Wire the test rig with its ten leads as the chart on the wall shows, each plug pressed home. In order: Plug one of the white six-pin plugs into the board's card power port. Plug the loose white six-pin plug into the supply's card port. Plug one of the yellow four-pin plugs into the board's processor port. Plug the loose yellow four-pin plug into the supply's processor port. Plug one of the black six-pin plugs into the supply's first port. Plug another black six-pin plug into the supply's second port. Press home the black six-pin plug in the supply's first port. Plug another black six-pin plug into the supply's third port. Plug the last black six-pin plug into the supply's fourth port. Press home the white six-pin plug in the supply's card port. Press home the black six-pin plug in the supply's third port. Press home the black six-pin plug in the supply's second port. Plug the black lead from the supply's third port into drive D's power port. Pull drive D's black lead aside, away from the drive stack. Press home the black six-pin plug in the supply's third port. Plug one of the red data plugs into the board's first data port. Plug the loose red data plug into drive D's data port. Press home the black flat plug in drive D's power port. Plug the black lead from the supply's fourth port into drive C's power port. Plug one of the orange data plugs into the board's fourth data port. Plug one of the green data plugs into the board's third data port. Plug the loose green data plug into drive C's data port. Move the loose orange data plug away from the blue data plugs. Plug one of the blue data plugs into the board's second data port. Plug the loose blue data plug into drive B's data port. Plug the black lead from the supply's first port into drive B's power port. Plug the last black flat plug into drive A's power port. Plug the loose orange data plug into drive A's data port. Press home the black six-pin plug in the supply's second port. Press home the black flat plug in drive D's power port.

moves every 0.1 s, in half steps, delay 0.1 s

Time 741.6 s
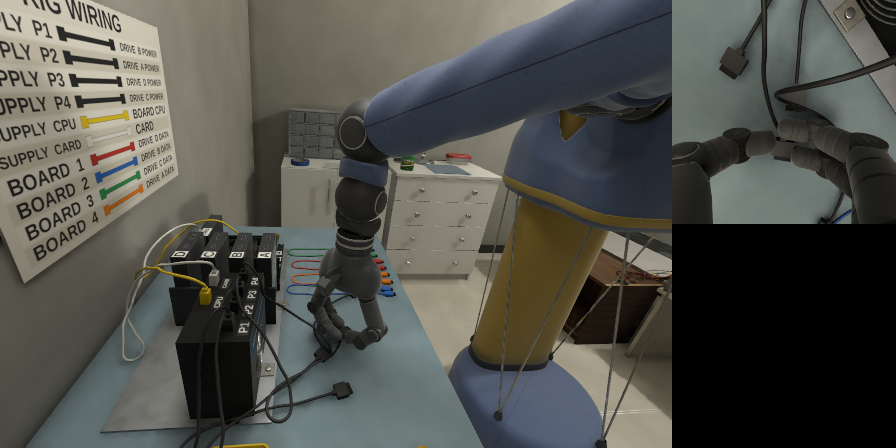C524 R507600359497600496421500562008t500481659i515503660m485518661e595465317

hold
hold
hold
hold
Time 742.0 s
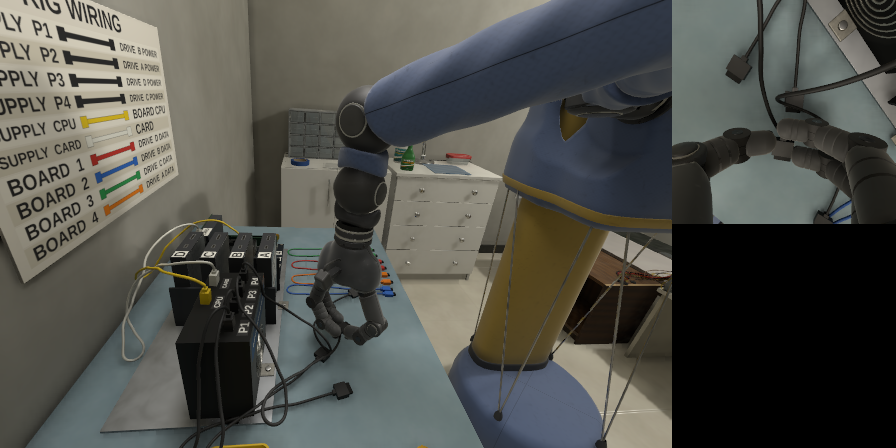C524 R506598358497600496421501561007t500481659i515502660m485518661e595463317

hold
hold
hold
hold
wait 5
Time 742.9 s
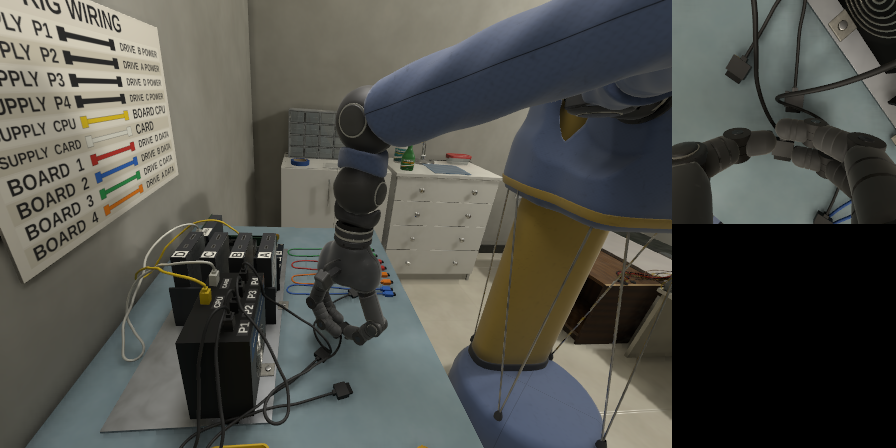C524 R506598358497600496421500561007t500481659i515501659m485518661e595463317

hold
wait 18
R510510507
R518524510
R518528510
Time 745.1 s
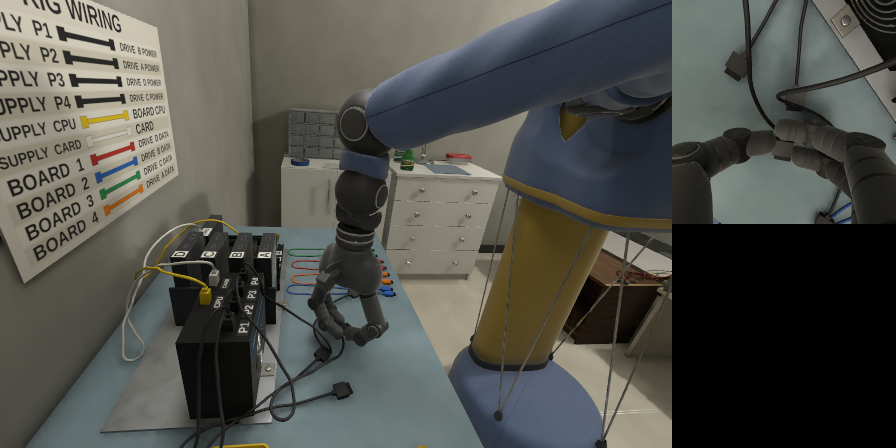C524 R507600359497600496421500562006t500481659i515501659m485518661e595464317

R514524506
R508516506
R504510504
R503504503
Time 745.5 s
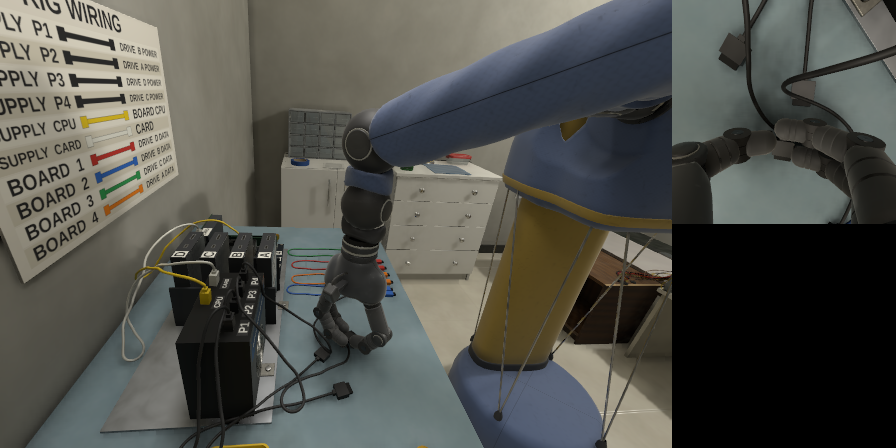C524 R509605360497600496421500561006t500481659i515500659m485518661e596468316

hold
hold
Ri500492495m500485494
Rt500510494i500499497m500490495
Rt500500497i500514500m500500497
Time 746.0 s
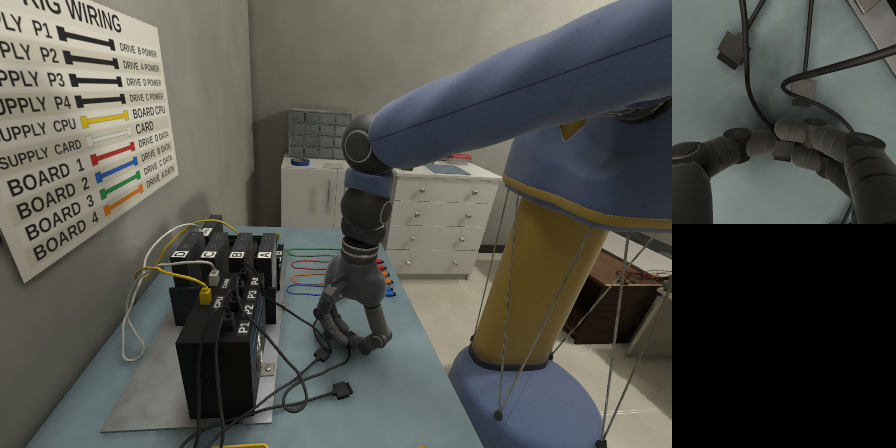C524 R509605360497600496421500561006t500481659i515500659m485519661e596469316

Rt500491501i500523501m500508499
Rt500489501i500521501m500509499
Ri500516501m500509501
R501496501t500496500m500504501
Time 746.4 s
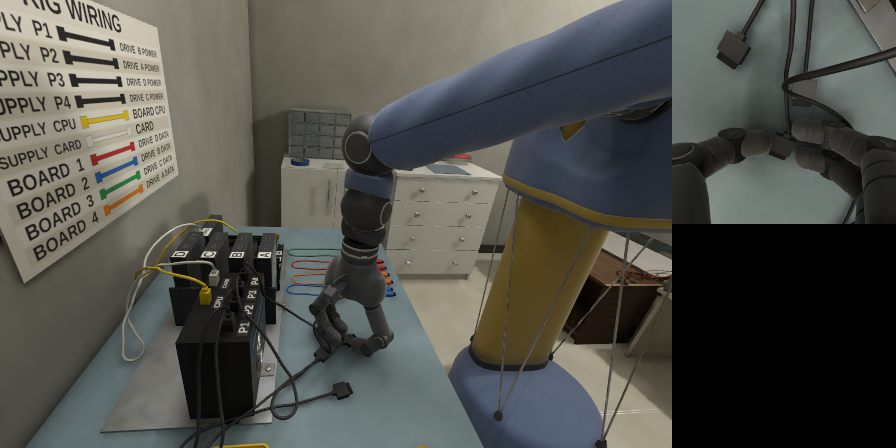C524 R509606360497600496421500561025t500474659i515520660m485524660e596469316

Rt500499499i500503500m500501500
Rt500500499
hold
hold
hold
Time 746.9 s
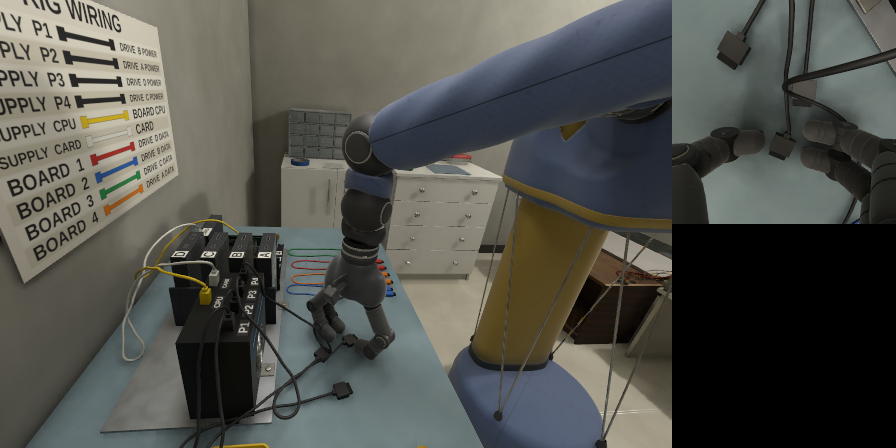C524 R509605360497600496421500561035t500470659i515527660m485528660e596469316

R500498503500514500500
R497498503500526500500
R496498501500530500500
R497500503501530501500
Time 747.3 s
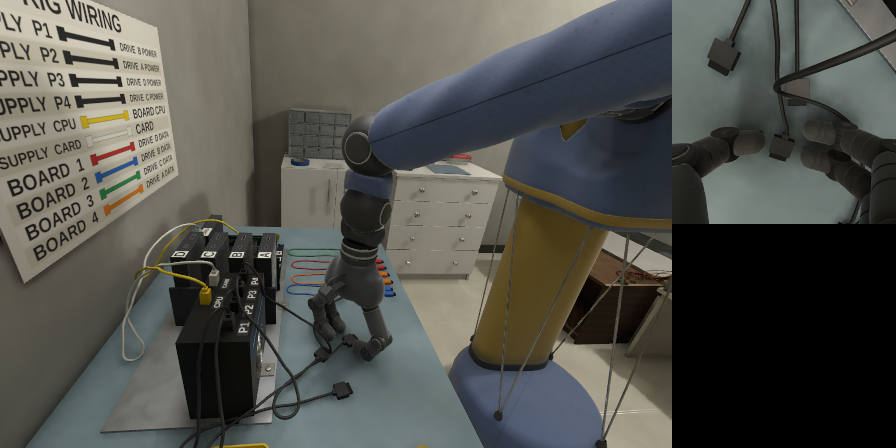C524 R509606360497600496429501571035t500470659i515527660m485528660e595468316

R499504501501522501500e489498506
R501506501500512500500
Rm500500501
hold
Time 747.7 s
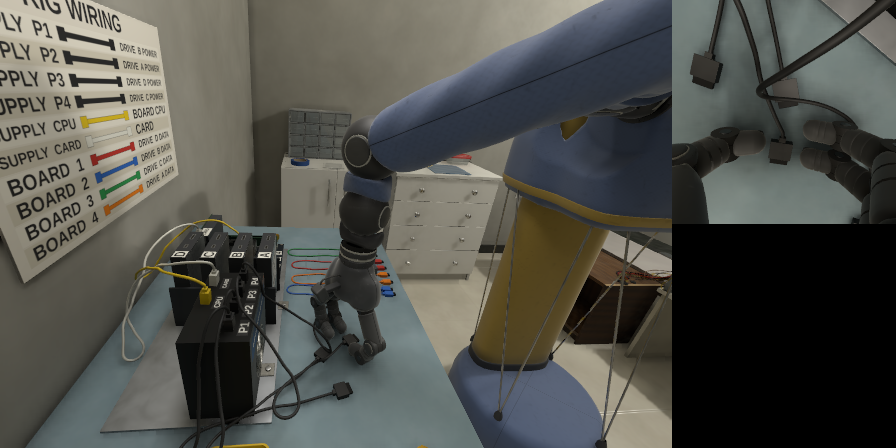C524 R508607360496600497440500580034t500471658i515527660m485527659e594466317

R501502501t500501500
Rm500501502
hold
R503504500t500500501m500501503
R503506500
hold
Rm500502503
Rm500502504
hold
Rt500504501i500496501m500498503
Rt500505500i500495500m500496501
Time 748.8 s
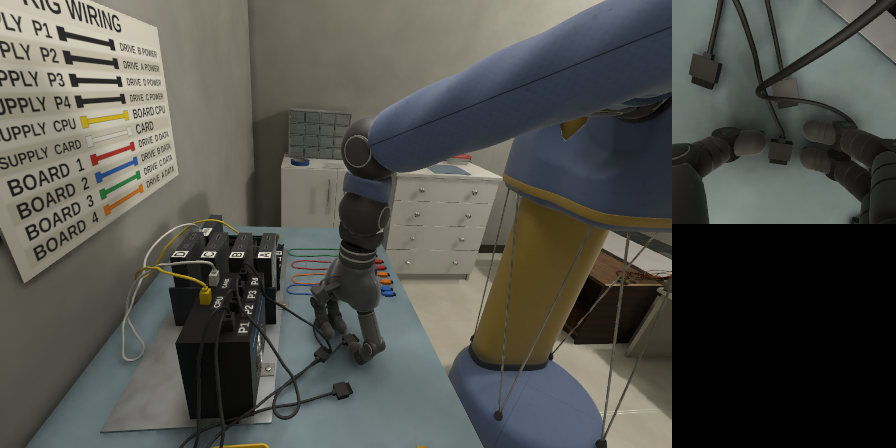C524 R508607360496600498440500580033t500471658i515527660m485527659e594467317

Ri500495500
Rt500503500i500495500m500496501
Ri500495500m500496501
Rt500502500i500495500
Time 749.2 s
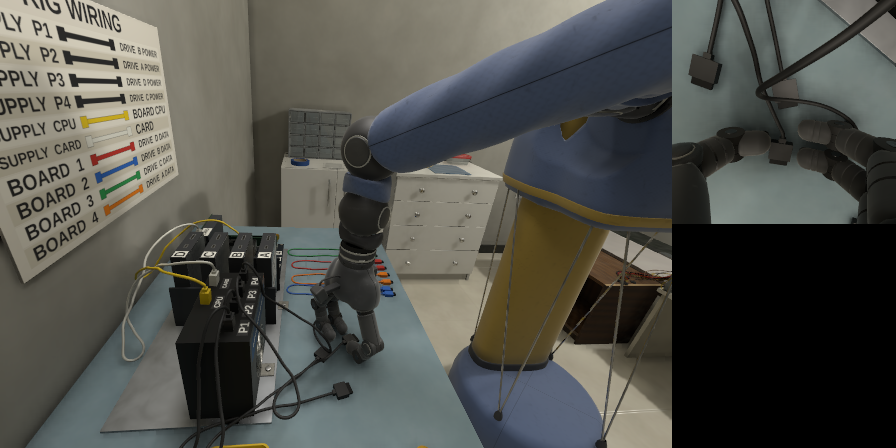C524 R508607360496600498440500580024t500476658i515522660m485524659e594467317

Rt500503501i500495501m500497502
Rt500503501i500496501m500497502
Rt500503501i500495501m500497502
Rt500499500i500495500m500496501
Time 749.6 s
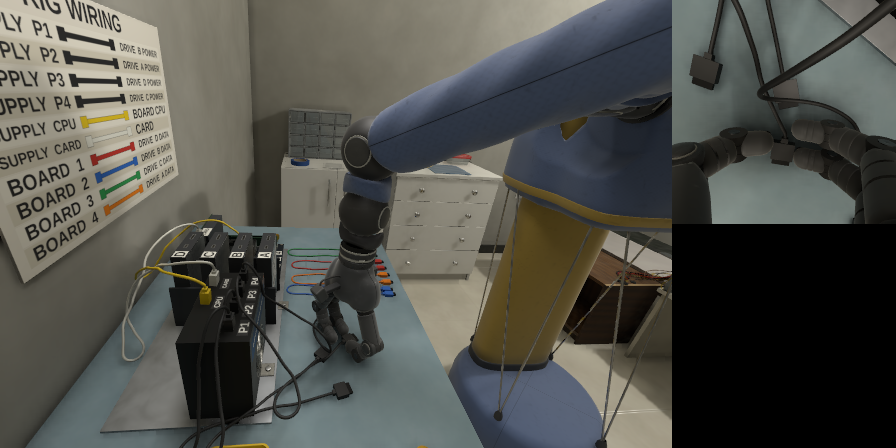C524 R508607360496600497440500580017t500478658i515516660m485520659e594466317

Ri500495500m500501501
Ri500495500m500502501
Rt500499501i500495500
Rt500504499i500498499m500498500
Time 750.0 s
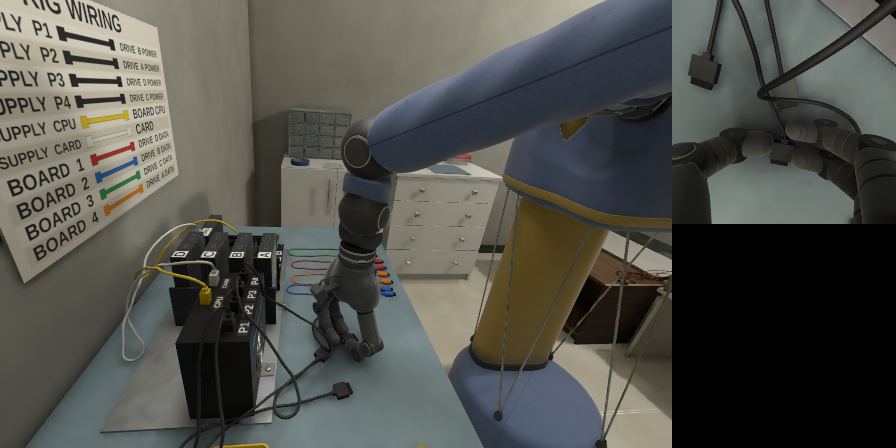C524 R508607360496600498440500580014t500478657i515510660m485519658e594467317

Rt500510497i500495497m500493499
Rt500514494i500492495m500490497
Rm500489497
R503504503t500512494i500492495
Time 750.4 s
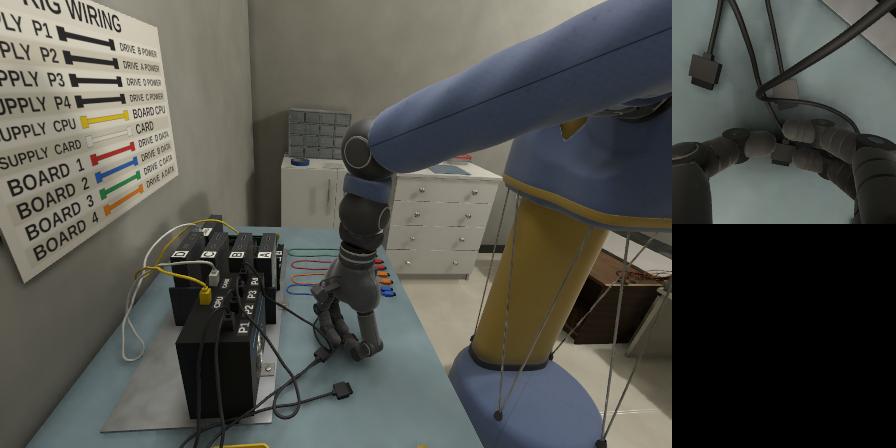C524 R508607360496600498440500580010t500481657i515507659m485520658e594467317

Ri500492495
hold
hold
R503500503
R503492503
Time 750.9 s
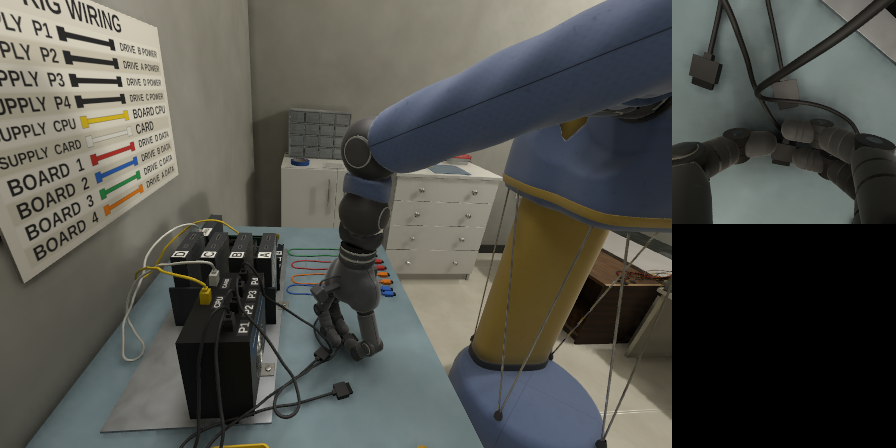C524 R508607360496600498440500580009t500481658i515507659m485520658e594467317

R500482500
R499470499499500501500t500513493i500492495m500487495
R497462497
R494462497
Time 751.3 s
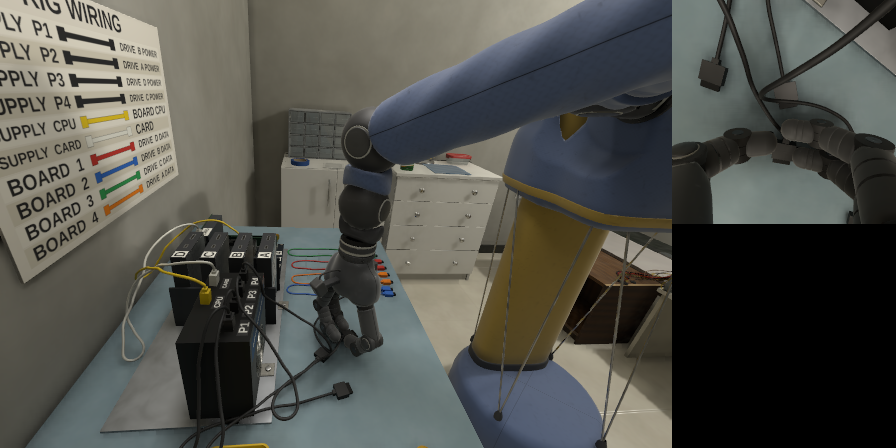C524 R508603359496600497440500580009t500482658i515506659m485520660e595464317

R496474499
hold
hold
hold
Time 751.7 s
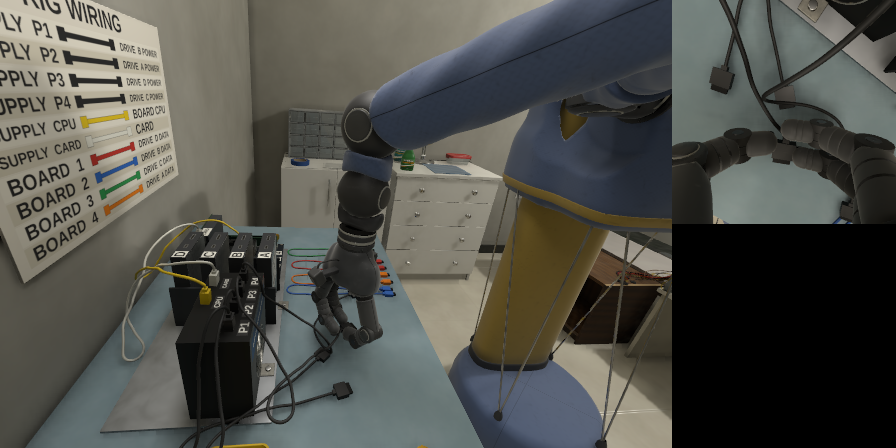C524 R507599359496600497440500580009t500482658i515506659m485520660e596461317

R520476492493504513500
R537454483484510527500
R543442486481512532500
R535442493481510532500
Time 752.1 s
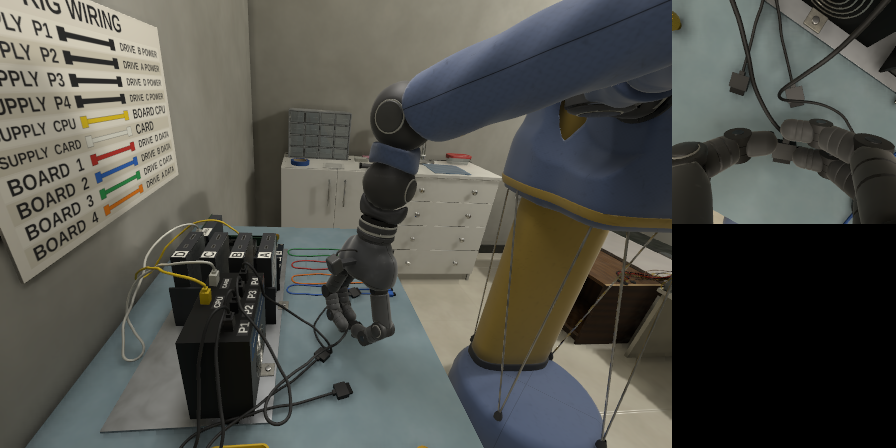C524 R511593356483598490444499583008t500482658i515506658m485520660e604458314

R521444499484510532500
R508444506485512534500e574492484
R500442514485512534500
R497440520485510534500
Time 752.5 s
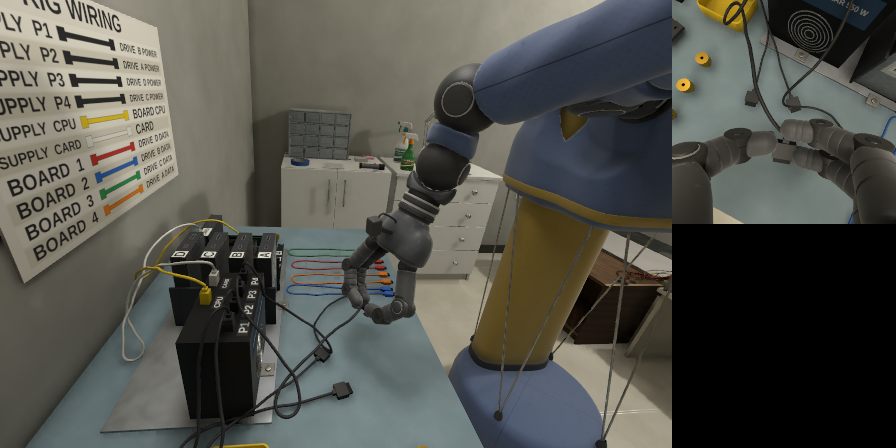C524 R514581356459589481451496587008t500482658i515506658m485520660e621452311

R491442525487510535500
R484446530487512535500
R478454535488512537500
R473462538490512535500
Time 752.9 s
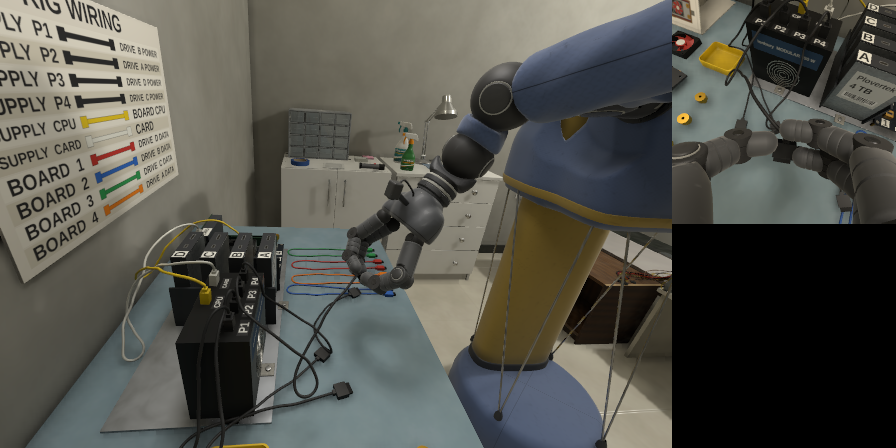C524 R510569361437574477460494591008t500482658i515505658m485520660e633456308

R473470538491512534500e557612478
R471476539493510532500e558622488
R471480539494510531500t500513493i500494497m500485494e564650494
R471482534495508530500e569676499
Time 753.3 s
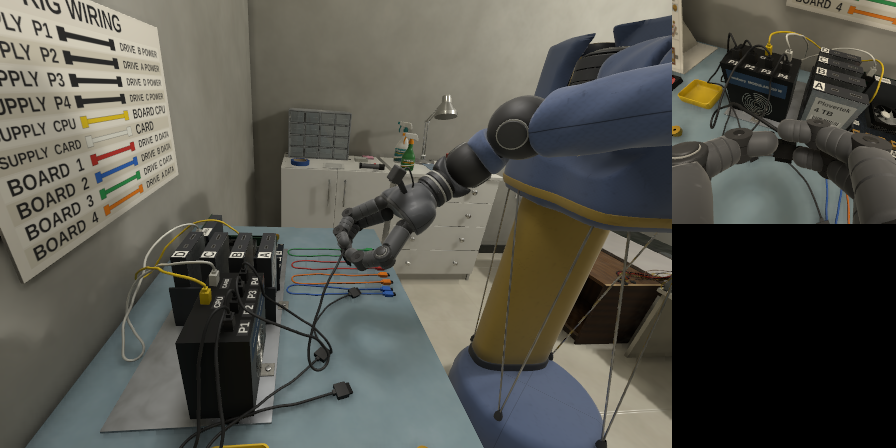C524 R504562369420556478468492594007t500483658i515503657m485520661e643474304

R471486531494508528500e568690509
R470488529495510527500e561694525
R469488528497510528500e552690536
R467488526495508530500t500513492i500497499m500483492e536680546
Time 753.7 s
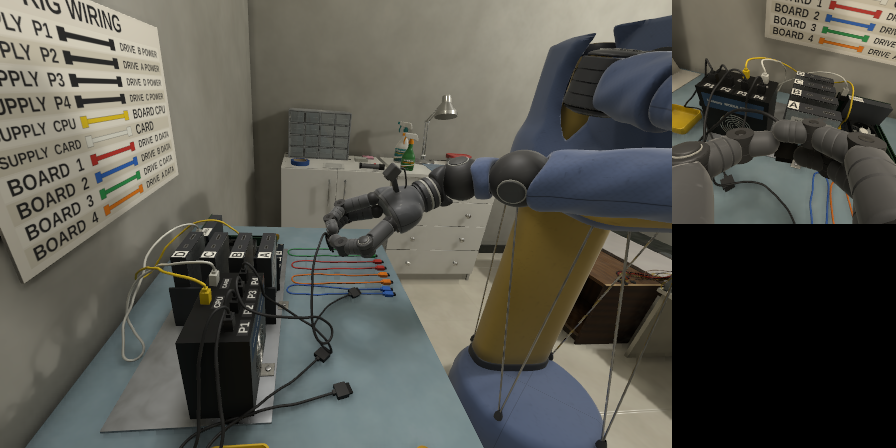C524 R497559375410540482475489596004t500484658i515499655m485521662e654507305

R459490526495510532500
R447492526497510537500
R439496526497510537500
R433500526497508531500e463608550
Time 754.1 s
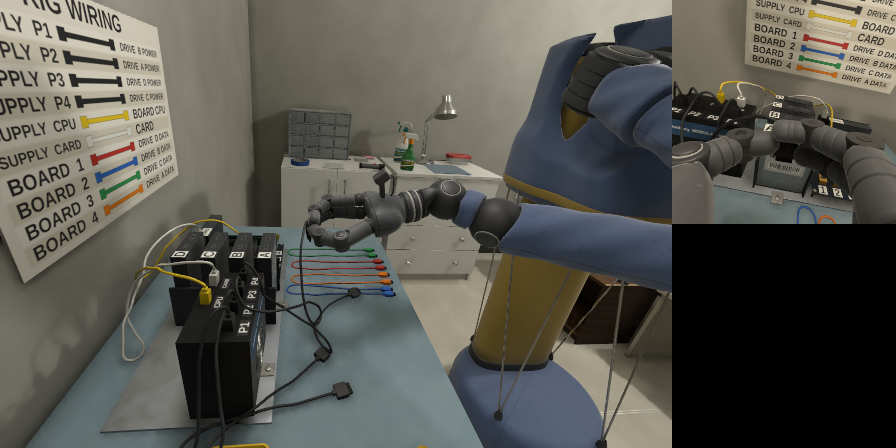C524 R487557380403519487484487598003t500484659i515498655m485521662e657539315

R433504526498506524500e447574538
R440506528
R447506526498502507500
R450506526
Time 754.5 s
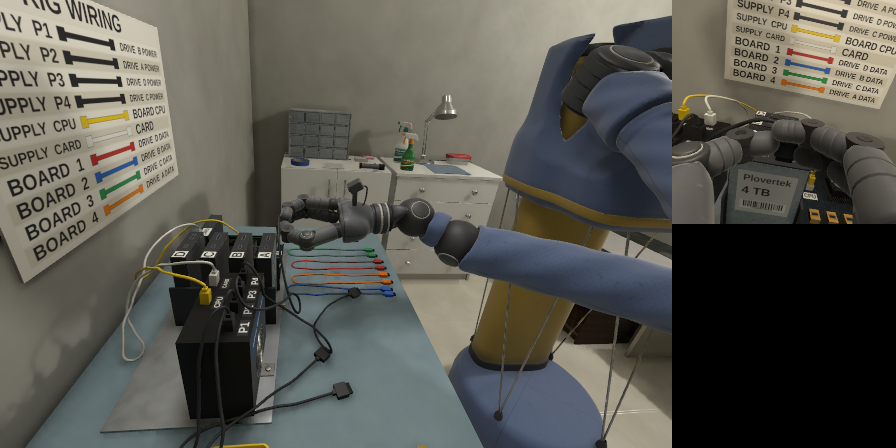C524 R473558385401506490490486599003t500484659i515498655m485521662e648556323

R464504518
R484500510
hold
hold
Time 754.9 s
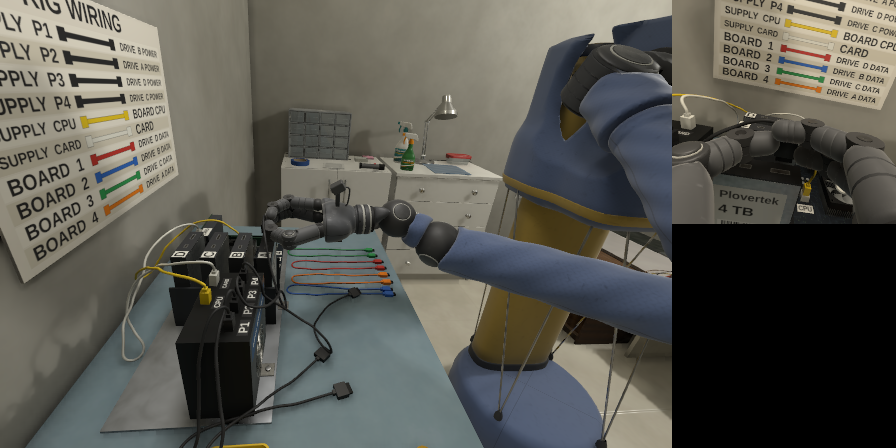C524 R466560388401505491490487599003t500484659i515498655m485521662e640560326

hold
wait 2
R501498504
hold
hold
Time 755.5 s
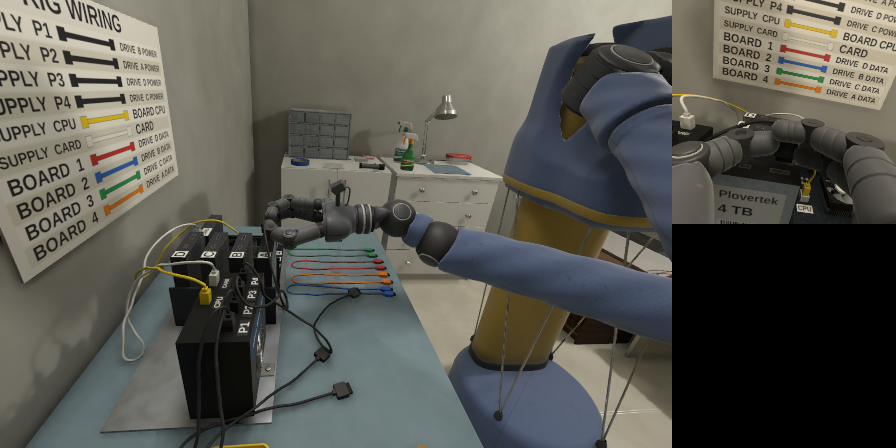C524 R466560388401505491490487599003t500484659i515498655m485521662e640560326

hold
R508500503496496504500
R516504502493492507500e503538525
R513504502494492506500e503530520
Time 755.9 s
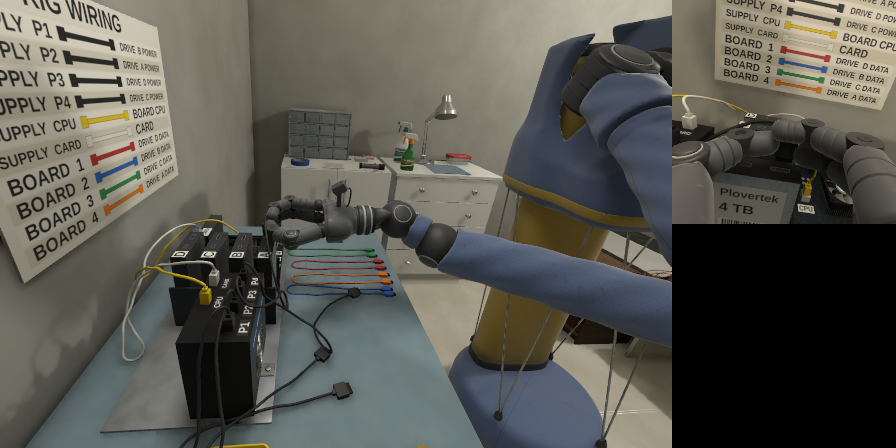C524 R467560388401504489488488599003t500484659i515498655m485521662e640562327

hold
hold
hold
hold
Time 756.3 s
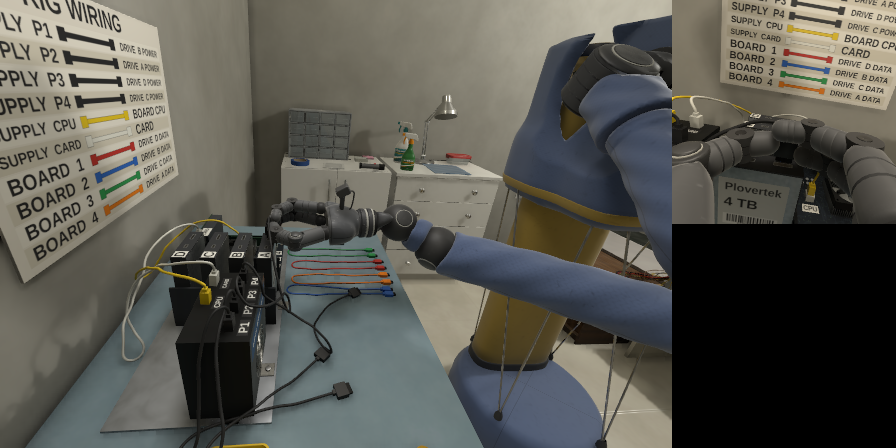C524 R468561388401502486486490598003t500484659i515498655m485521662e641565329

R503500503501500501500
R503504503501502501500
R501504501
R503502500
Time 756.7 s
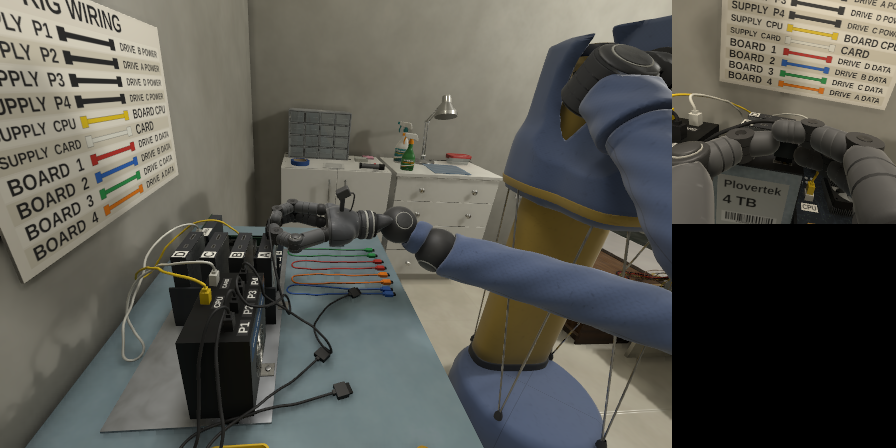C524 R468562388401501487487489599003t500484659i515498655m485521662e641566330

R503502503
R501502504
R500504503
R501504501
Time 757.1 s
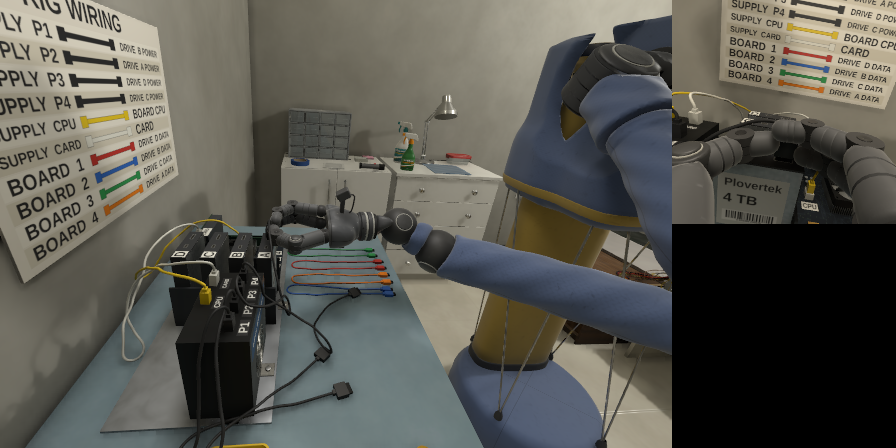C524 R468562388401501487487489599003t500484659i515498655m485521662e641566330

R501504501
hold
hold
hold
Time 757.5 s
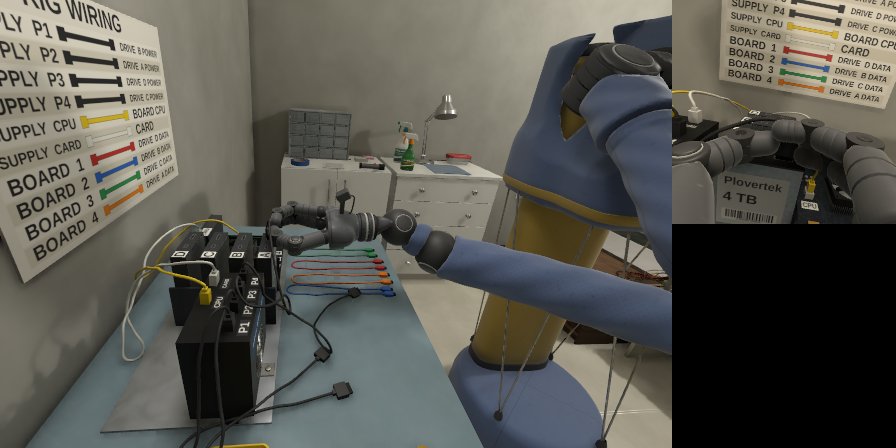C524 R468563388401501487487489598003t500484658i515498655m485521662e642566330

R501502501
R501504501
R501506501
hold
R501506501
R501506501
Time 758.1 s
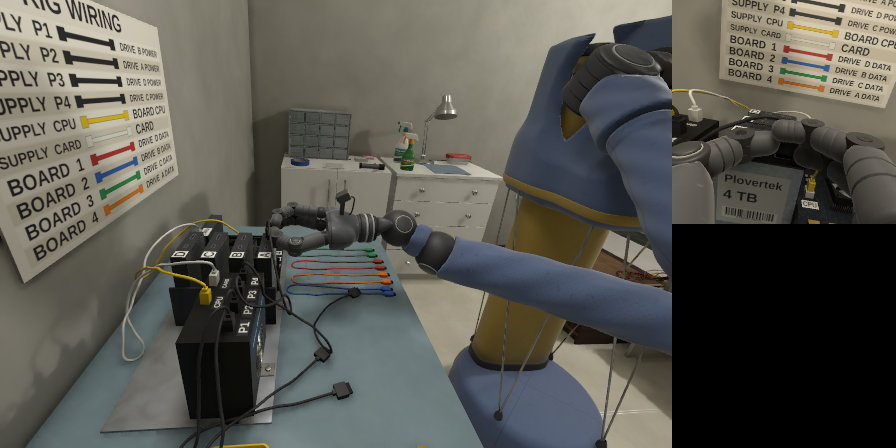C524 R469563388401501487487489599003t500484658i515498655m485521662e642567330

hold
hold
hold
R501504501
R503504500
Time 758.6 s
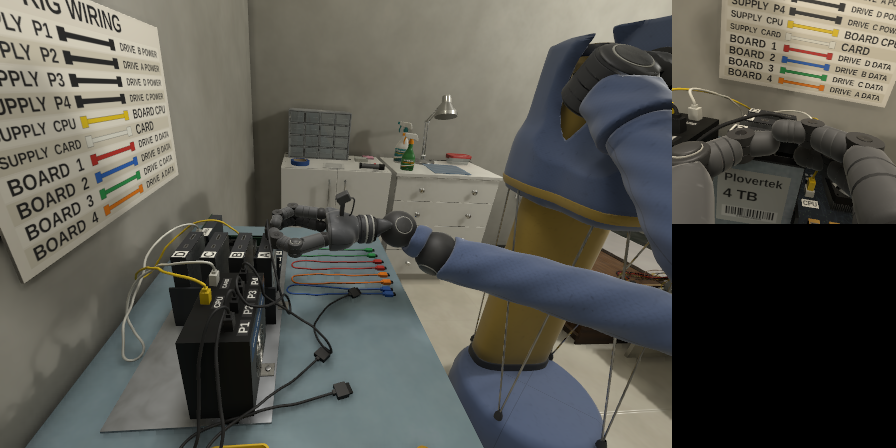C524 R469564388401501487487489599003t500484658i515498655m485521662e642567330

R503506500
R501508501
hold
R501510501
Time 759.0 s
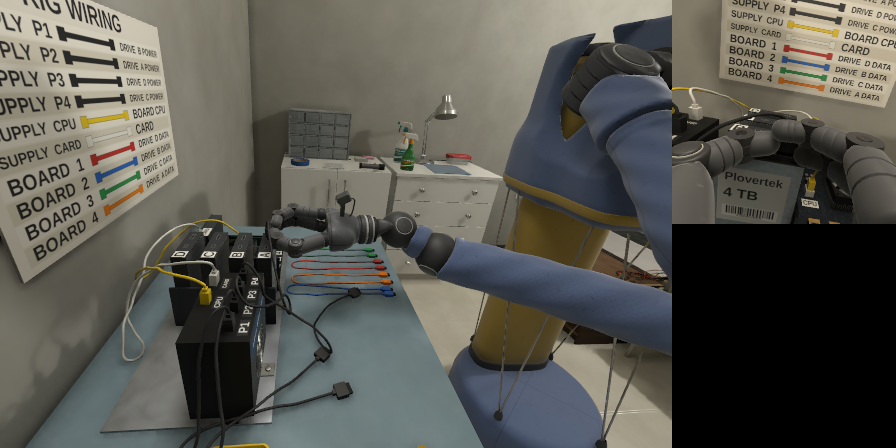C524 R469564388401501487487488598003t500484658i515498655m485521662e642567331

hold
hold
R501510499
hold
